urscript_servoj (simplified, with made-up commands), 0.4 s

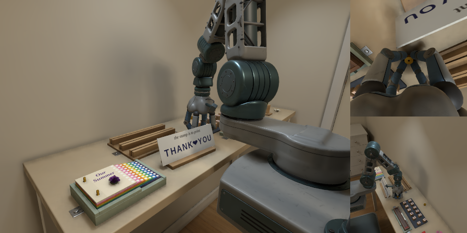R joints -5 26 6 143 0 30 -44, 450 -71 818, 0 0 -100, 92 39 0, 20, tips 0 -18 158, 20 0 158, 0 21 158, -19 0 158. Torso joints 541. Base. Camera -45 471 1106, 74 -61 -29, -63 -77 4
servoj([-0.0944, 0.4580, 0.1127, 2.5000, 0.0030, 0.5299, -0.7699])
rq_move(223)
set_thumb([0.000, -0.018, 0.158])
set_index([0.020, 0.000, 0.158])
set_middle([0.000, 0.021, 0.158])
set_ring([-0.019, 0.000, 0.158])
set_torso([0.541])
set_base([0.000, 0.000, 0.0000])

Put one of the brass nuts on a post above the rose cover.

servoj([-0.0951, 0.4587, 0.0958, 2.5004, 0.0013, 0.5446, -0.7693])
rq_move(252)
set_thumb([0.000, -0.007, 0.152])
set_index([0.003, 0.000, 0.149])
set_middle([0.000, 0.004, 0.149])
set_ring([-0.003, 0.000, 0.149])
set_base([0.000, 0.000, -0.0003])
